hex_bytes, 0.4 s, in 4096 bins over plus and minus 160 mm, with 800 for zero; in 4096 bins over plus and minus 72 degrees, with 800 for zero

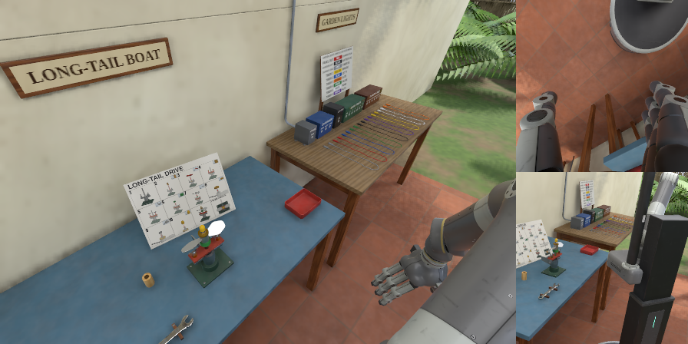R 481 789 377, 0 100 0, -100 0 -3, 152, tips 0 -92 176, 30 90 178, 0 90 178, -30 90 178. Base. Camera 928, 0 63 78, 100 0 0

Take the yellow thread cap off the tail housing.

800800800800800800000800800800800800800800800800800800800807800858
